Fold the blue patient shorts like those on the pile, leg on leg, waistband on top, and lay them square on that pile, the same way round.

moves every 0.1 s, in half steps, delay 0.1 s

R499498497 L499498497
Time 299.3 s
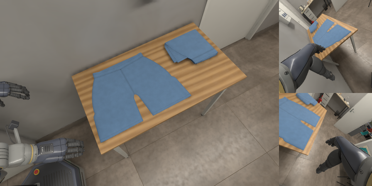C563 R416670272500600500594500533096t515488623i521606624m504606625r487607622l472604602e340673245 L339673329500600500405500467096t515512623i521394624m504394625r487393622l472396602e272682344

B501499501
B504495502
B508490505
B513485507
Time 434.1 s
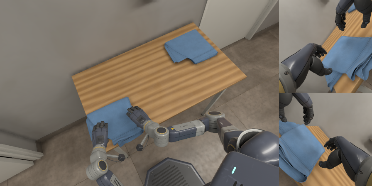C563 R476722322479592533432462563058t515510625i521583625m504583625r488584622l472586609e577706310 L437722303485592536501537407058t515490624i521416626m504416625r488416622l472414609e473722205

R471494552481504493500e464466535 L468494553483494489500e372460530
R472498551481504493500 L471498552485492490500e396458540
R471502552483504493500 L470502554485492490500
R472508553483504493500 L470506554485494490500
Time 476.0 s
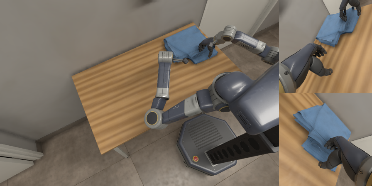C563 R599736438508599486444516582062t515508624i521585625m504585625r487586621l472588609e681706400 L531719403500600500477500403062t515492624i521415626m504415626r487414622l473412609e508688305

R501504494
R501502494i500501501
hold
R501502494
R502502492
R504502488
R506504488i501499500
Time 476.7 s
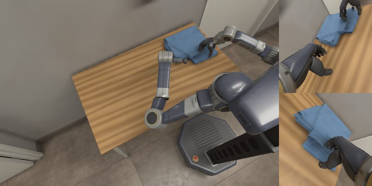C563 R599735437508599486444516582063t515508624i521587626m504586625r487586621l472588609e681706400 L531719403500600500477500403062t515492624i521415626m504415626r487414622l473412609e508688305

R506504488
R506502488
R507504486i500497499
R506504488m500499500
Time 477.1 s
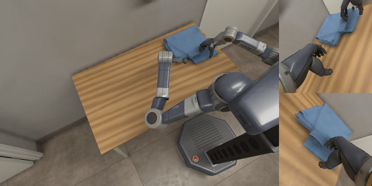C563 R600735435508599486444516581064t515508624i522587626m504587626r487586621l472588609e682707398 L531719403500600500477500403062t515492624i521415626m504415626r487414622l473412609e508688305

R506502489
Rm500498500
hold
hold
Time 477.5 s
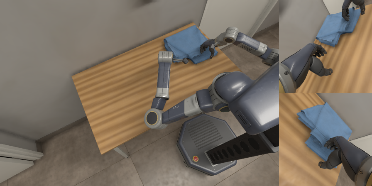C563 R601736434508599485444517581062t515508624i521585625m504586625r487586621l472588609e682707398 L531719403500600500477500403062t515492624i521415626m504415626r487414622l473412609e508688305

R502496496t500508500i500494500m500492500r500491500l500492500
R502490496500500500500t500511500m500488500r500489500l500489500
R501486498502500501500i500494501m500493500r500494500
R501486498503500504500t500503500i500495501m500495500r500496500
R500488500504500505500t500498500i500499500m500499500r500497500l500498500
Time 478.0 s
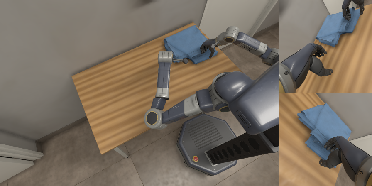C563 R600734434508599486444516581045t515518625i521579625m504577626r487577622l472577609e682707398 L531719403500600500477500403062t515492624i521415626m504415626r487414622l473412609e508688305

R499492502507502504500t501504499i500497499m500497499r500494500l500496500
R495496502509504505500t500502500i500498500m500499500r500499500l501500500
R491496504510504507500t501508499i499494500m500498500r500496500l500496500e504502497
R486496509512504508500t500499500i500499500m499500500r500502500l500502500
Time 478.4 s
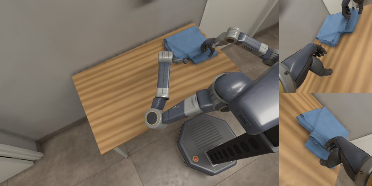C563 R599732434504600491445509583040t515520624i521575625m504574625r487574622l473575609e682708397 L531719403500600500477500403062t515492624i521415626m504415626r487414622l473412609e508688305

R487498511512504506500
R486500509511504506500i500502500m500501500
R489500508510506507500
R493502505508506506500
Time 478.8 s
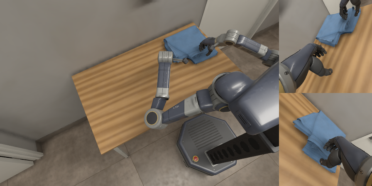C563 R596732437499600500448500585041t515519624i521575625m504574625r487575622l472577609e682709396 L531719403500600500477500403062t515492624i521415626m504415626r487414622l473412609e508688305

R495502502508504506500
R497506501507504504500
R500508500505504503500
R500508500504504502500
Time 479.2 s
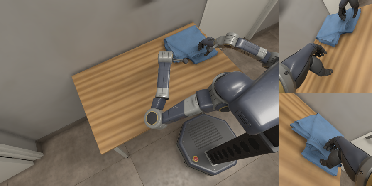C563 R594733438495600505451493587041t515519624i521575625m504575625r487575622l472577609e682711393 L531719403500600500477500403062t515492624i521415626m504415626r487414622l473412609e508688305

R500508500504502502500
hold
hold
hold
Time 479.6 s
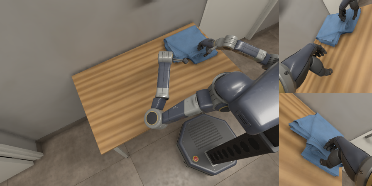C563 R594735438494600507452491587041t515519624i521575625m504575625r487575622l472577609e682712392 L531719403500600500477500403062t515492624i521415626m504415626r487414622l473412609e508688305

R504502497
R504504497
R503506499502500501500
R503508499
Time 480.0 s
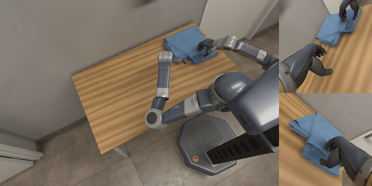C563 R594735438494600508452491587041t515519624i521575625m504575625r487575622l472577609e682712391 L531719403500600500477500403062t515492624i521415626m504415626r487414622l473412609e508688305

R504508497
R504508497
R503506499502500501500
R501504498
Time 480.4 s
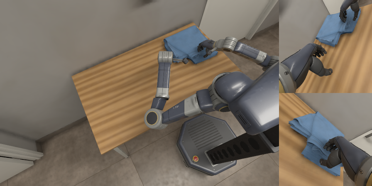C563 R594737438494599508452490587041t515519624i521575625m504575625r487575622l472577609e683713389 L531719403500600500477500403062t515492624i521415626m504415626r487414622l473412609e508688305

hold
R501502498
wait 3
R502500501502500501500t500504500i500496500m500496500r500496500l500497500
R501500503504500502500t500505500i500495500m500495500r500495500l500496500
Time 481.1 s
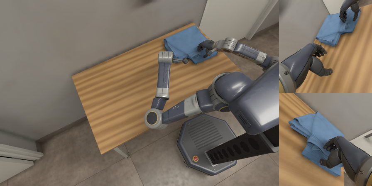C563 R594738438494599509452489587041t515519624i521575625m504575625r487575622l472577609e683713388 L531719403500600500477500403062t515492624i521415626m504415626r487414622l473412609e508688305

R501502503504500502500i500495500m500495500r500495500l500496500
R501502503504500502500t500504500i500495500m500495500r500495500l500495500
R498502504504500502500t500503500i500495500m500495500r500495500l500495500
R498502504503500504500t500503500i500495500m500495500r500495500l500495500
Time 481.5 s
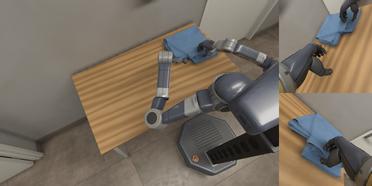C563 R594738439492599512452486587031t515524624i521569625m504569625r487569622l472571609e683714387 L531719403500600500477500403062t515492624i521415626m504415626r487414622l473412609e508688305

R500502504503500504500t500503500i500494500m500495500r500495500l500495500
R500502504505500503500t500504500i500494500m500495500r500495500l500495500
R500502504i500494500m500495500r500495500l500494500
R498502504504500502500t500504500i500494500m500495500r500495500l500494500
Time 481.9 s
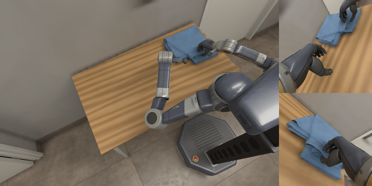C563 R593737440490598515452482586022t515526624i521564626m504564626r487562622l472565609e683714386 L531719403500600500477500403062t515492624i521415626m504415626r487414622l473412609e508688305

R498502504505500503500t500505500i500493500m500494500r500495500l500494500
R500504504t500505500i500493500m500494500r500495500l500494500
R501504503502502501500t500505500i500492499m500494500r500495500l501494500e503498504
Rt500505500i500492499m500494499r500495500l501494500
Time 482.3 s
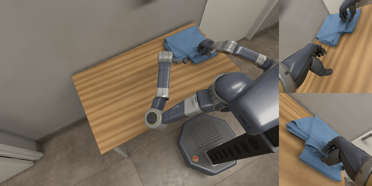C563 R593737441489598517453479586012t515531624i521557626m504558626r487556622l472557610e683714386 L531719403500600500477500403062t515492624i521415626m504415626r487414622l473412609e508688305

R503504499500500500500t500506500i500492499m500494500r500495500l500494500
Rt500507499i500492498m500494499r500494500l500494500
Rt500504499m500494499r500494500
Rt500505499i500496499m500497499
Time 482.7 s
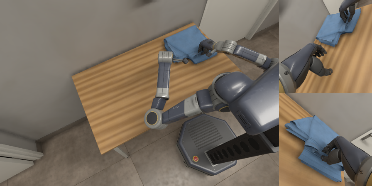C563 R592737442488598518453479586005t515532625i521550626m504554626r487550622l472550610e683714386 L531719403500600500477500403062t515492624i521415626m504415626r487414622l473412609e508688305

Rt500512497i499495498m500496498
Rt501519495i499492497m500495497
R503504499t502523493i499489496m501494497
R503502499500500500500i499490496m501494497
R503498499t502522492m501494497
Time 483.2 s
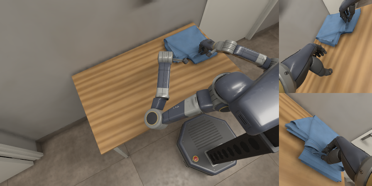C563 R593737441489598518453479586002t515534625i522549625m504552625r487547622l472548610e683714386 L531719403500600500477500403062t515492624i521415626m504415626r487414622l473412609e508688305

R503494499502500501500i497489495
R503490499504500502500
R504488497t502521493
R502488496504500502500
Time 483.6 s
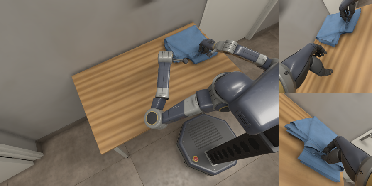C563 R593735441488597519453477585000t514535625i519550625m505551625r487547622l472548610e684714385 L531719403500600500477500403062t515492624i521415626m504415626r487414622l473412609e508688305

R502488496504500502500
R502488496504500502500
R505490496505500503500
R505490494504500505500
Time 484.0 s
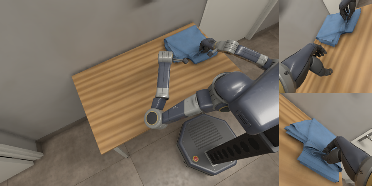C563 R593733441486596522453474584000t514536625i519551626m505551625r487547622l472548610e684715384 L531719403500600500477500403062t515492624i521415626m504415626r487414622l473412609e508688305

R507490490504500505500
R507492486505500503500
R508494484507500504500
R510496485507500504500
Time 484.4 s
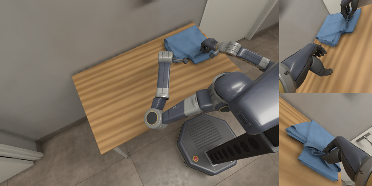C563 R594732439483595526454469583000t514536625i519551626m505551625r487547622l472548610e685717378 L531719403500600500477500403062t515492624i521415626m504415626r487414622l473412609e508688305

R510496485505500503500e507506474
R507498486505500503500e507506477
R506500488505500503500e506506476
R508502488505502503500e507504477
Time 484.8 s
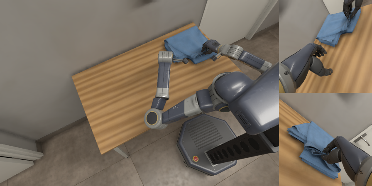C563 R595731436481593530455464582000t514536625i519551626m505552625r487547622l472548610e687719372 L531719403500600500477500403062t515492624i521415626m504415626r487414622l473412609e508688305

R506504488e509502482
R506506489504500502500e510500485
R507508490504500502500e513500489
R506508492504500502500e514498494
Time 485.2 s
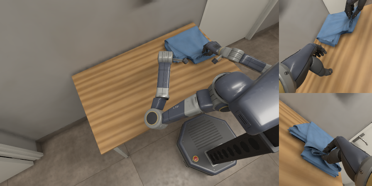C563 R596733434480592533456461581000t514536625i519551626m505552625r487547622l472548610e689719369 L531719403500600500477500403062t515492624i521415626m504415626r487414622l473412609e508688305

R505506491e513498498
R504506493502500501500e512498499
R503504495e507498499
Re503500499
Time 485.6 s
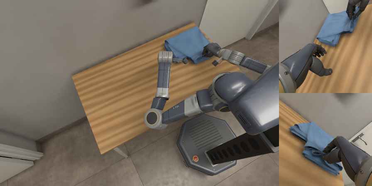C563 R597734433479591535456460580000t514536625i519551626m505552625r487547622l472548610e691718368 L531719403500600500477500403062t515492624i521415626m504415626r487414622l473412609e508688305

hold
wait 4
R504502497t502514496i501493498m500499500r499505501l498505501 Lt500509500i500492500m500492500r500492500l500492498
Rt501489502i503517503m499521504r498524505l494521503 Lt500517500i500483500m500483500r500484500l499486495
R503502499502500501500t500461501i502543502m499545502r499550502l496544498 Lt500519499i500481499m500480500r500481500l499485493
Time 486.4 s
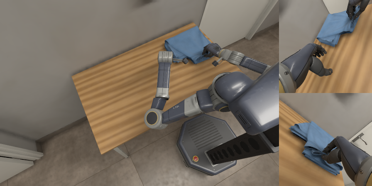C563 R597734433479592535456460580001t514536625i520552626m504553626r487550623l471551610e691718368 L531719403500600500477500403070t515496625i521410626m504411626r487410622l472408608e508688305

R503504499t500452498i500548499m500549499r499551498l501545494 Lt500513498
Rt500462496i499535497r501535496l504529493
Ri499518495m500516496r502516496l502514494
Rr502506498l502508496
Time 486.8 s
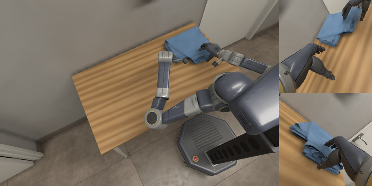C563 R597735433479591535456459580095t515491624i521599626m504603626r486603623l470597606e692718368 L531719403500600500477500403096t515512623i521396625m504394626r487394622l472399604e508688305

hold
Rm500501500
R502498496 L502498496
R502492496498500499500 L502496492
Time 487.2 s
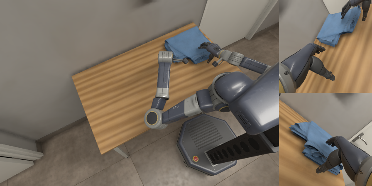C563 R597735433479591535456459580096t515488623i521605624m504607625r487607621l472604602e692718369 L531719403500600500477500403096t515512623i521396625m504393626r487393622l472399604e508688305

R504486497 L503494486503498499500
R503480495496500498500 L503492481503496499500
R505476496496500498500 L504490479
R505476494496500498500 L505488478502496501500
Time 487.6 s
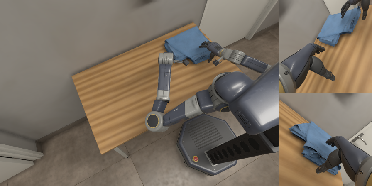C563 R597731433480592533456462581096t515488623i521606624m504607625r487607621l472604602e690718369 L532718400500600501479501402096t515512623i521396625m504393626r487393622l472399604e509689302

R506474492496500498500 L503486477503494499500
R508470488495498497500 L502486474503494499500
R511468488493498496500 L501486471503496499500
R515468488494498495500 L502484470503496499500
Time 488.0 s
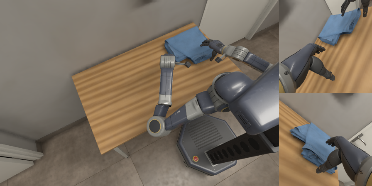C563 R599725431482594529454466582096t515488623i521606624m504607625r487607621l472604602e688719369 L532715395500600503483504401096t515512623i521396625m504393626r487393622l472399604e511690296

R517468484494498495500 L502484470502494501500
R523466482493496496500 L504484471502494501500
R525466482493496496500 L504484471503494499500
R529468479492498494500 L504486471503494499500e511498470
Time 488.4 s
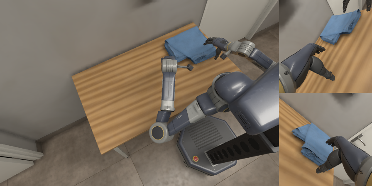C563 R603718427485596524451472582096t515488623i521606624m504607625r487607621l472604602e687718372 L532712388500600506488506401096t515512623i521396625m504393626r487393622l472399604e514691289

R532468478492498494500 L503486472503494499500
R532470478494496495500 L502486474503496499500
R532472478496498495500 L504488475503496499500
R532476478495498497500 L504488475502496501500
